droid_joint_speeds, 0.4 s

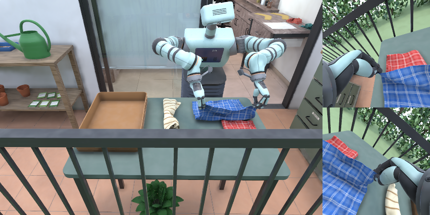R joints 124 50 -92 62 -104 64 -151, 767 -118 920, 0 21 -98, 100 0 0, 0, tips 12 46 99, 19 43 104, 3 43 103. L joints 122 47 -85 67 95 -85 116, 765 119 920, 17 -24 -96, -83 -56 0, 0, tips 11 -47 99, 17 -35 101, 3 -44 104. Torso joints 83. Base. Camera 1523 -262 1468, -81 -4 -59, -4 100 -2

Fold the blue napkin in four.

[-0.01, 0.07, 0.01, 0.12, -0.02, -0.05, 0.05, 1.00, 0.000, 0.000, 0.000, 0.000, 0.000, 0.000, 0.000, 0.000, 0.000, 0.01, 0.05, -0.02, 0.12, 0.01, -0.05, 0.12, 1.00, 0.000, 0.000, 0.000, 0.000, 0.000, 0.000, 0.000, 0.000, 0.000, 0.000, 0.000, 0.000, 0.000]
